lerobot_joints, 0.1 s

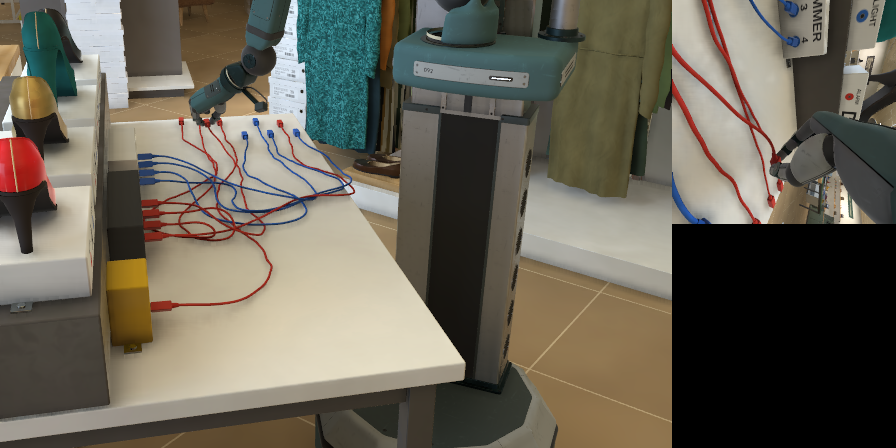R joints 96 60 104 -34 -60, -26 -601 55, -56 -37 -74, 61 -79 -8, 0, tips 15 37 124, 16 59 126, 6 44 69. Torso joints 699. Base. Camera 1583 372 628, -85 -34 -41, -38 93 2
{"j1.pos": 96.1, "j2.pos": 60.1, "j3.pos": 104.0, "j4.pos": -34.5, "j5.pos": -60.3, "grip.pos": 0, "thumb_x.pos": 14.7, "thumb_y.pos": 36.6, "thumb_z.pos": 124.4, "index_x.pos": 15.7, "index_y.pos": 58.7, "index_z.pos": 125.6, "middle_x.pos": 6.4, "middle_y.pos": 43.7, "middle_z.pos": 68.6, "t1.pos": 699.0, "forward.pos": 0.0, "left.pos": 0.0, "turn_left.pos": 0.0}

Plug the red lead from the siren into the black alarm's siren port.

{"j1.pos": 92.5, "j2.pos": 55.2, "j3.pos": 111.0, "j4.pos": -35.4, "j5.pos": -62.0, "grip.pos": 0, "thumb_x.pos": 16.7, "thumb_y.pos": 54.1, "thumb_z.pos": 118.3, "index_x.pos": 18.6, "index_y.pos": 41.6, "index_z.pos": 119.2, "middle_x.pos": 6.4, "middle_y.pos": 43.7, "middle_z.pos": 66.0, "t1.pos": 698.9, "forward.pos": 0.0, "left.pos": 0.0, "turn_left.pos": 0.0}
